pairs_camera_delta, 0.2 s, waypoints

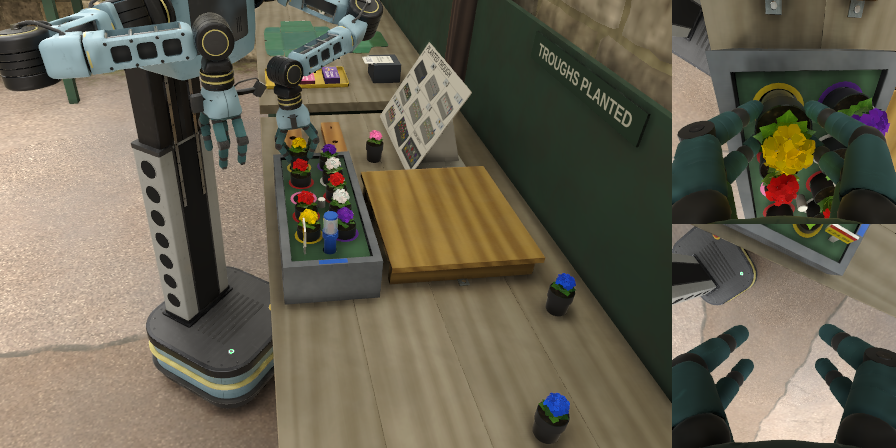R -216 -142 1103, -2 81 58, 50 51 -70, 62, tips 18 -39 131, 19 39 131, -19 39 131, -19 -39 131. L -97 -188 1483, 11 79 60, 99 -17 4, 35, tips 19 25 131, 19 -26 131, -19 -27 131, -19 26 131. Base. Camera 862, 2 -81 -59

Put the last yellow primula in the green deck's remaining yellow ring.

R: position x=+0 y=+0 z=+0 rotation rx=-0.1 ry=+0.0 rz=+0.0 thumb thumb_x=+0 thumb_y=+0 thumb_z=+0 index index_x=+0 index_y=+1 index_z=-1 middle middle_x=+0 middle_y=+0 middle_z=+0 ring ring_x=+0 ring_y=+0 ring_z=+0 | L: position x=-1 y=+16 z=+13 grip=-15 thumb thumb_x=+0 thumb_y=-8 thumb_z=-2 index index_x=+1 index_y=+13 index_z=-4 middle middle_x=+0 middle_y=+13 middle_z=-3 ring ring_x=+1 ring_y=-12 ring_z=-3
